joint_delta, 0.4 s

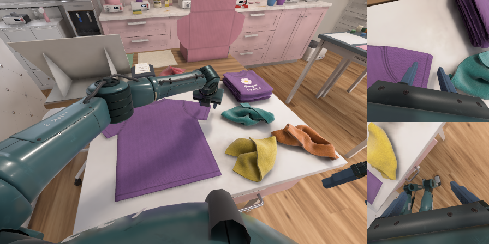R joints -6 65 13 121 87 -99 34, 330 -350 898, 1 31 -95, -12 -94 -31, 110. L joints 77 4 -89 49 61 -61 46, 670 18 840, 46 -6 -89, -11 -99 1, 50. Torso joints 365. Base. Head 11 46. Camera 108 16 1294, 68 14 -72, 20 -98 0

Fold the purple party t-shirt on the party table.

R688430308495500501563500 B500500500
